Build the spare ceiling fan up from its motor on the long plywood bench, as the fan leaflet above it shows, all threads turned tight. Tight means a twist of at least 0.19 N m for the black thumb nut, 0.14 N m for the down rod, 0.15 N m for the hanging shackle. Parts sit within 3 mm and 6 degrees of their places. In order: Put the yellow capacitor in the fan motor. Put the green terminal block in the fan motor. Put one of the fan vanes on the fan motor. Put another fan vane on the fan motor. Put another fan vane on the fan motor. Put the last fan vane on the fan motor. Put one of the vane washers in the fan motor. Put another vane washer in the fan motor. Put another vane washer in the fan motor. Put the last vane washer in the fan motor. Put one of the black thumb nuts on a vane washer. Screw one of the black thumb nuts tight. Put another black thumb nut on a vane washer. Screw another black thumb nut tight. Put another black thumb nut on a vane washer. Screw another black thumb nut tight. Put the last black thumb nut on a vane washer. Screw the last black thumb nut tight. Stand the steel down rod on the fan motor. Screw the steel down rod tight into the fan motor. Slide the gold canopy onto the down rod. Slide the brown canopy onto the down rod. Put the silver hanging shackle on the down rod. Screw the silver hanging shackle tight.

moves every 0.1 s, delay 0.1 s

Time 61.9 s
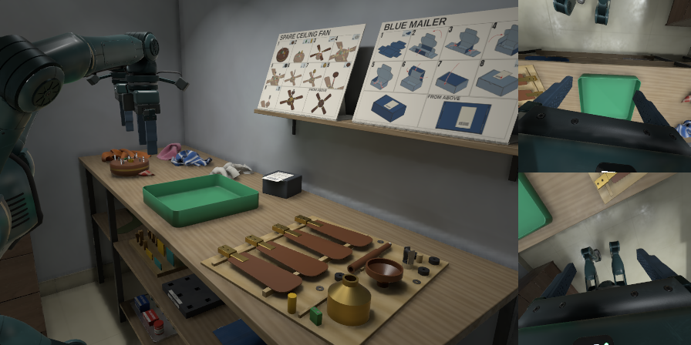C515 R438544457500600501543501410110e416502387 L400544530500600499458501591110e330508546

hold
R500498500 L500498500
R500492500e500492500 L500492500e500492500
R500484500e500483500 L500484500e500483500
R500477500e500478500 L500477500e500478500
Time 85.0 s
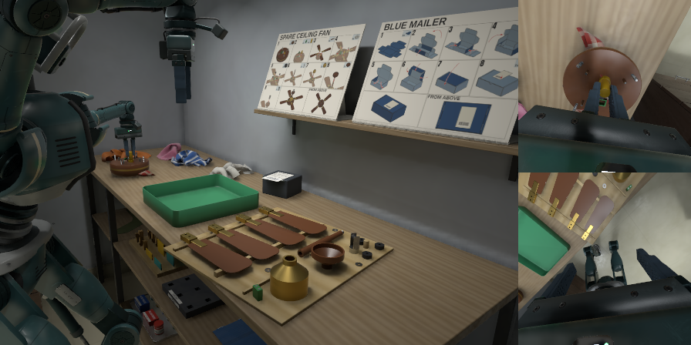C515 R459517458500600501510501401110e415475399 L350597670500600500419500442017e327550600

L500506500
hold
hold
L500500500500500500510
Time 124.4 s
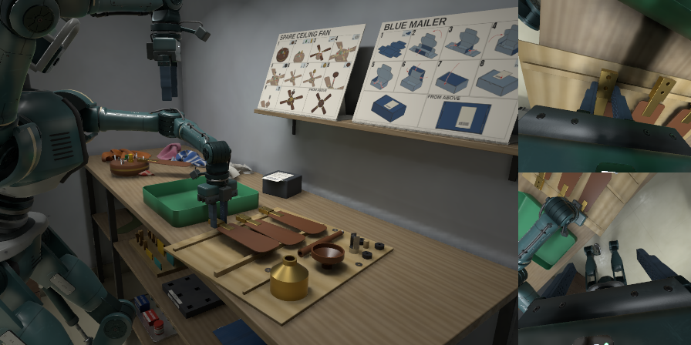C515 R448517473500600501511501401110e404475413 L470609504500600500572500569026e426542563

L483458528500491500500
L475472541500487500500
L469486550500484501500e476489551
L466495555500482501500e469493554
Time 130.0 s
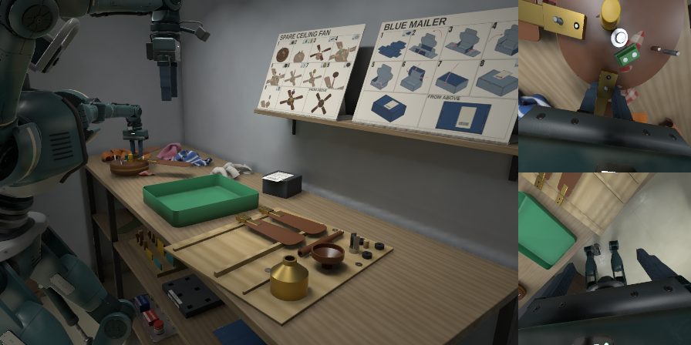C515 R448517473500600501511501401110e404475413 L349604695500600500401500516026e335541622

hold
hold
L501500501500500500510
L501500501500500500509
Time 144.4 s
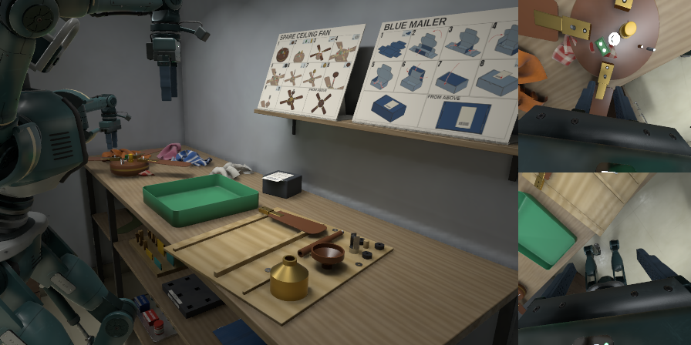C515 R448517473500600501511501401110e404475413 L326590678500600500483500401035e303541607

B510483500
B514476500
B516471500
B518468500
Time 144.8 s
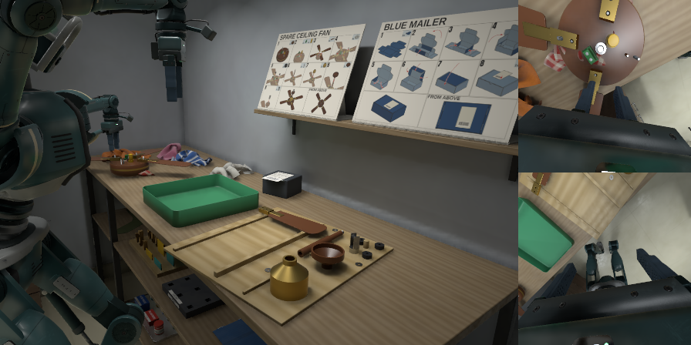C515 R453517465500600501511501401110e409475407 L332591671500600500483500401035e308541601

B520466500
B520466500
B519467500
B517470500
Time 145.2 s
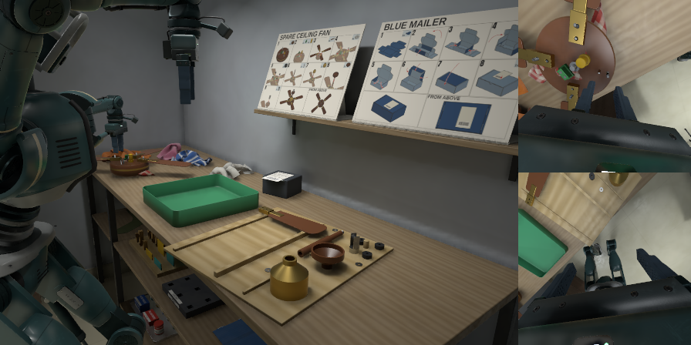C515 R463517452500600501511501401110e418475394 L342590657500600500483500401035e317541588

B515474500
B512479500
B508486500
B504493500
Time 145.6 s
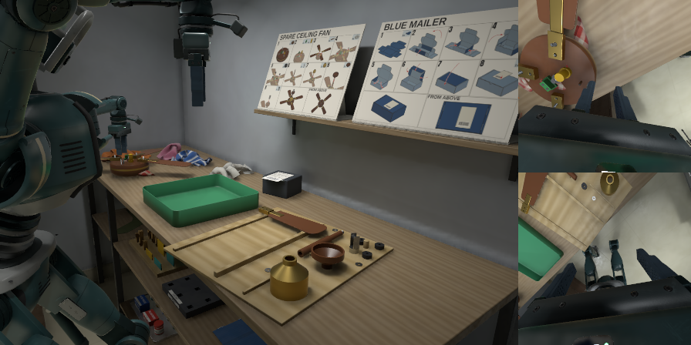C515 R471517441500600501511501401110e427475382 L349590647499600500483500401035e326541576

hold
hold
hold
hold
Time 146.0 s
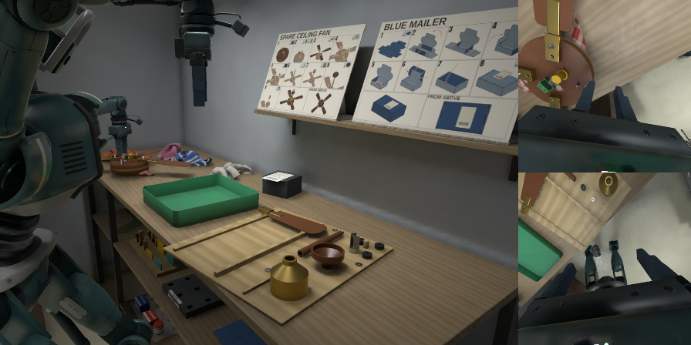C515 R471517441500600501511501401110e427475382 L349590647500600500483500401035e326541576

L515500490500502500500
L531500480500504500506
L543500471500505500500
L550500467500505500500
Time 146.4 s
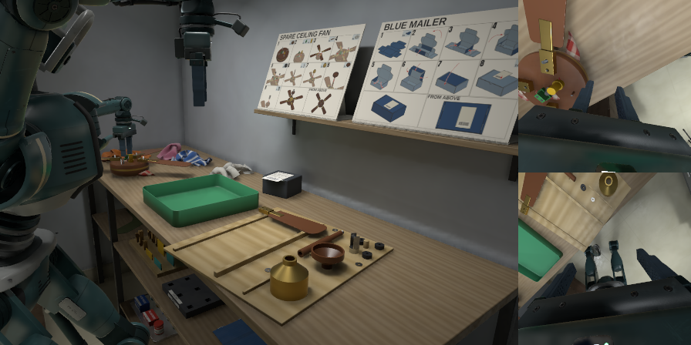C515 R471517441500600501511501401110e427475382 L360590639500600500479500402041e324542574

L554500464500506500500
L554500464500506500500
L554500464499506500500e512503509
L555500464499506499500e515503511
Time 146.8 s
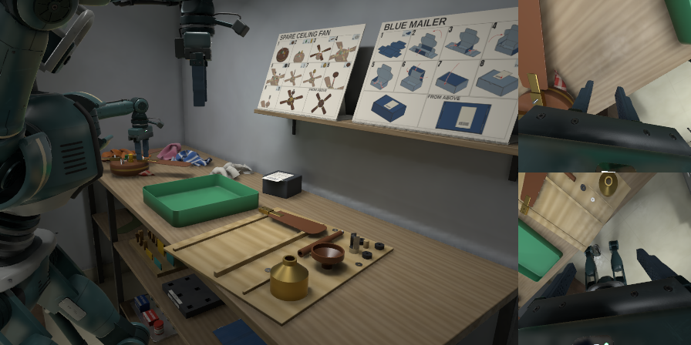C515 R471517441500600501511501401110e427475382 L383591624499600500470500404041e327542576

L555500464500507499500e520499514
L554500464500507500500e525499516
L554500464499506500500
L554500464499506499500
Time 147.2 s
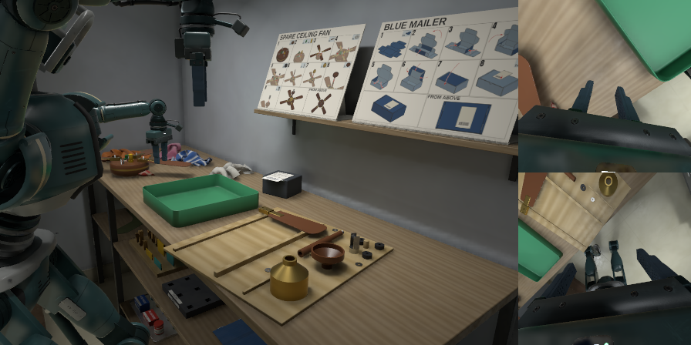C515 R471517441500600501511501401110e427475382 L406591609499600500462500408041e337542583

L554501464500506499500
L554500464500506500500
L554500464499506500500
L554500464499507499500
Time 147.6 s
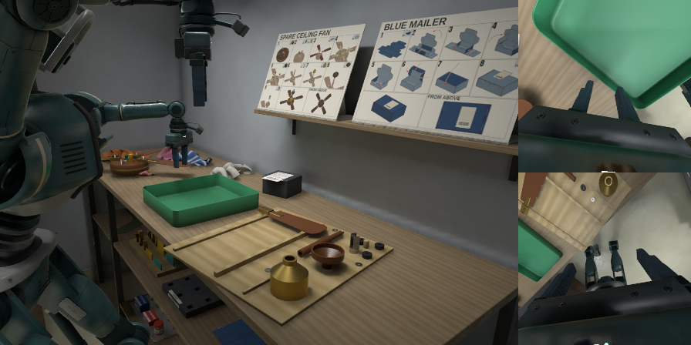C515 R471517441500600501511501401110e427475382 L426591596499600500454500411041e350540588

L554500464500507499500
L554500464500506500500
L554500464500506499500
L554500464500506499500e557494494
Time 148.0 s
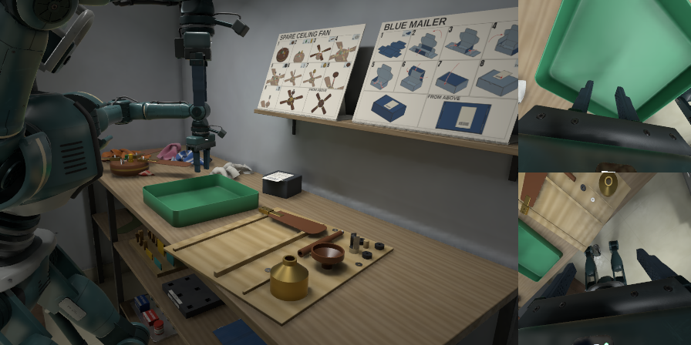C515 R471517441500600501511501401110e427475382 L452591578499600500445500416041e379537592

L554500464500506499500e558493490
L554499464500506500500e558493485
L553500464499506500500e557495480
L553501464499506499500
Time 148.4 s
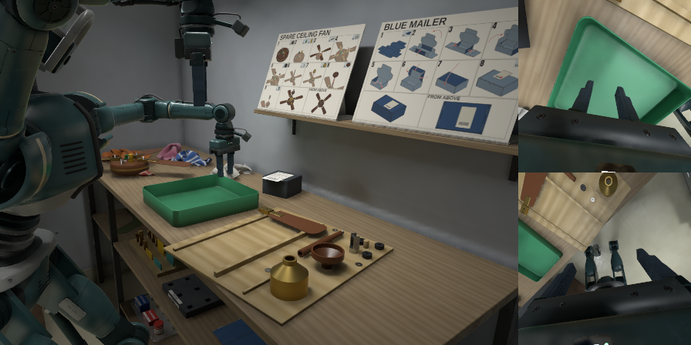C515 R471517441500600501511501401110e427475382 L472591565499600500439500421041e398535588

L553503464500507499500
L551505465500506500500
L546509469500505500500
L539515474500505499500
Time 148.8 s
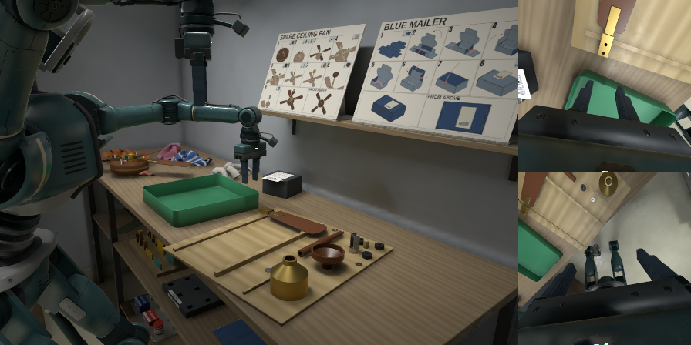C515 R471517441500600501511501401110e427475382 L497593549499600500432499427041e426535571

L532523480500504499500
L525531484500503499500
L516534490e514513482
L508531496500501499500
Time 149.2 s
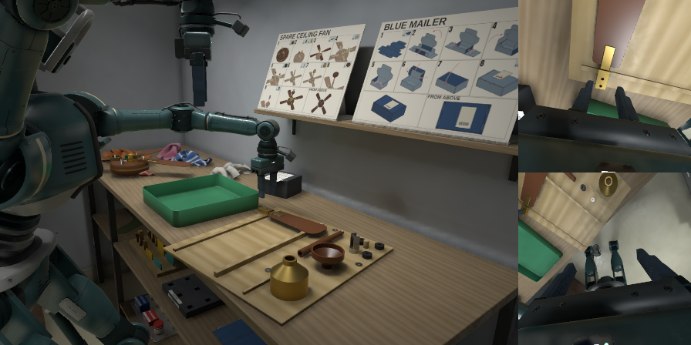C515 R471517441500600501511501401110e427475382 L508605541499600500428499430041e436540560

L503519500
hold
hold
hold
hold
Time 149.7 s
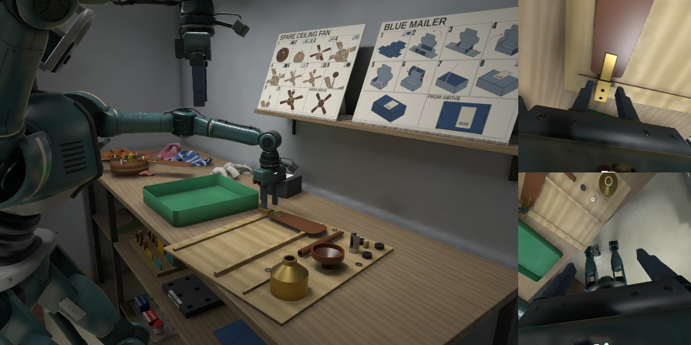C515 R471517441500600501511501401110e427474382 L508610541500600500428500431041e437542559

hold
hold
L500500501
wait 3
L498509502
L497517504
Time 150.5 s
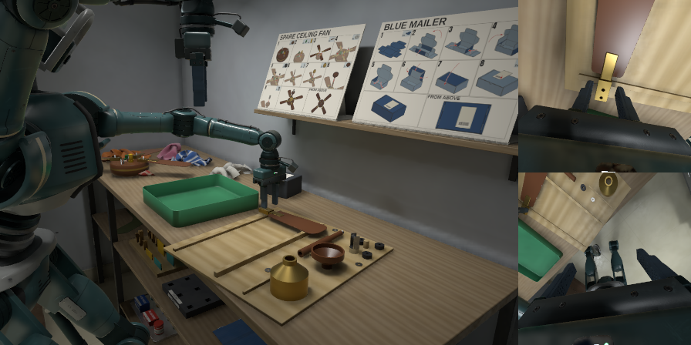C515 R471517441500600501511501401110e427474382 L508610542500600500428500431041e436542559

L497517503
L499512501
hold
L500502500
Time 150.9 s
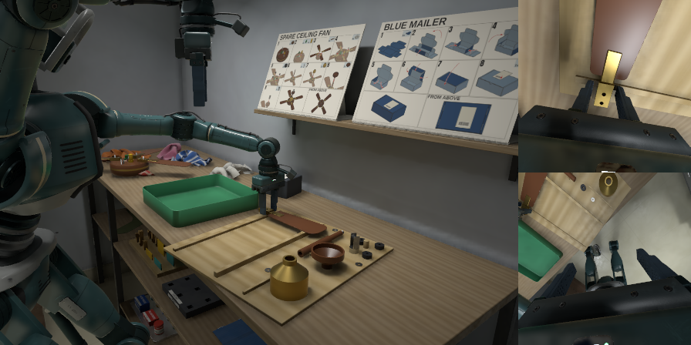C515 R471517441500600501511501401110e427474382 L507616542500600500428500431041e436545559

hold
L500500500500500500460
hold
hold
hold
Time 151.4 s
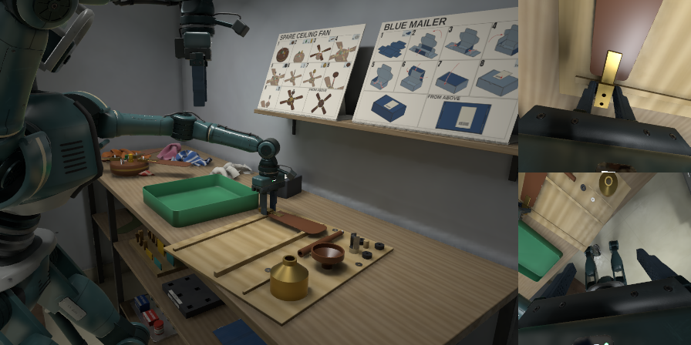C515 R471517441500600501511501401110e427474382 L507616542500600500428500431026e436546559

hold
hold
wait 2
L500482500
L499463501
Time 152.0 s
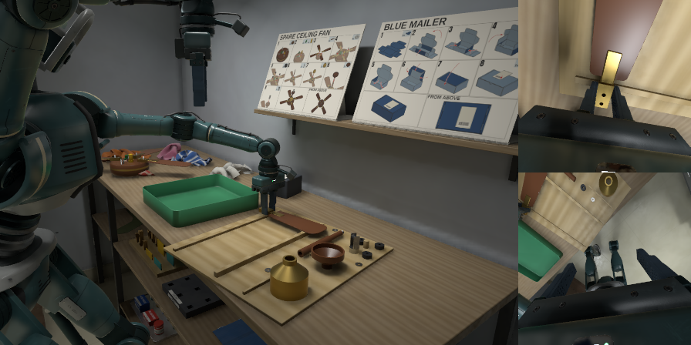C515 R471517441500600501511501401110e427474382 L507616542500600500428500431026e436546559

L494450505500501500500
Re500501500 L486450510500503500500e486474518
L473458519500505500500
L460471527500506500500
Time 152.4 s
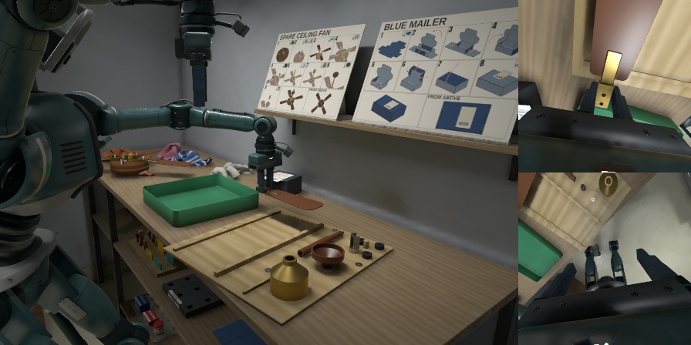C515 R471517441500600501511501401110e427475382 L501594547500600500425501434026e429535568

L451486534500507500500
L447495537500509501500
L445500538500509501500
L445500538500509501500
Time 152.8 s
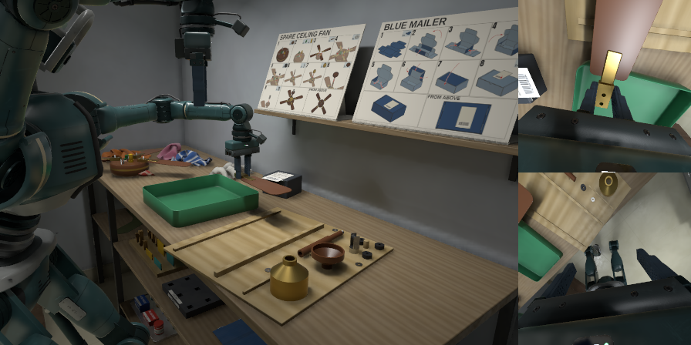C515 R471517441500600501511501401110e427475382 L483590559500600500419501442026e414534580

L445500539500509501500
L445500539500509500500
L445500539500509500500
L444500538500509501500
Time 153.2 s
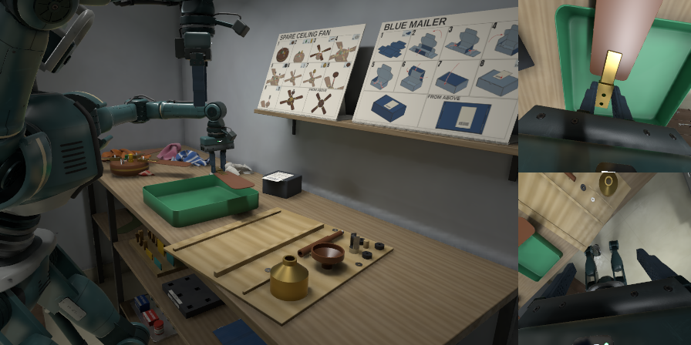C515 R471517441500600501511501401110e427475382 L456590577501600500411501455026e383536591

L444500538500509501500
L445500538500509501500
Re499500500 L445500538500508501500e446508493
L445500538500508501500e449511489
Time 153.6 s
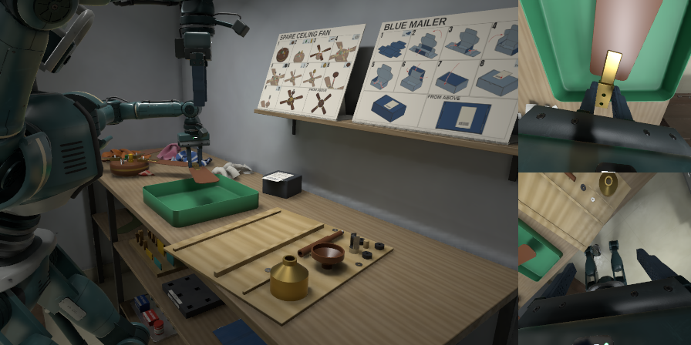C515 R471517441500600501511501401110e427475382 L433590593500600500406500467026e358538590

L446500537500509500500
L445500537500509500500
L445499537500509501500
L445499538500509501500
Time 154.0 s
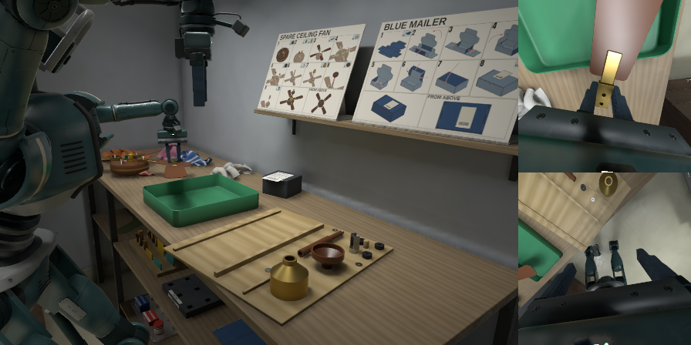C515 R471517441500600501511501401110e427475382 L410590609500600500402500479026e339542584

L446499538500509500500e473504485
L446500537500508500500e476505485
L446499537500508501500e482502488
L445499537500509501500e486500490
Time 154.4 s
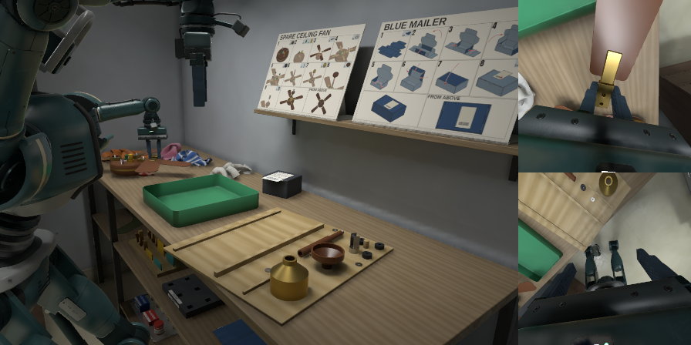C515 R471517441500600501511501401110e427475382 L386589625500600499400500492026e329543578

L445500537500509500500
L446500537501509500500
L447500537501509500500
L449500536501509501500
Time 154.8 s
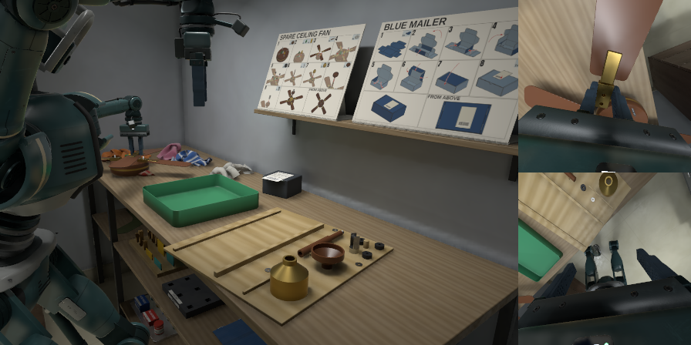C515 R471517441500600501511501401110e427475382 L363589641501600500400501505026e326542576

L454502533500508501500
L461504529500507501500
L469507523501505500500
L477509517501504500500
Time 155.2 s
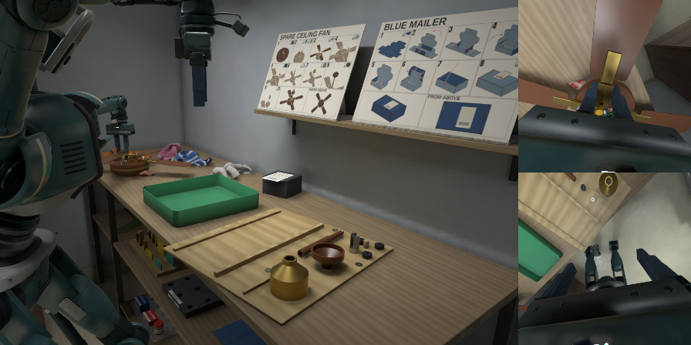C515 R471517441500600501511501401110e427475382 L347590652500600499401500515026e330540579

L488510510
L497509505
L501506501
hold
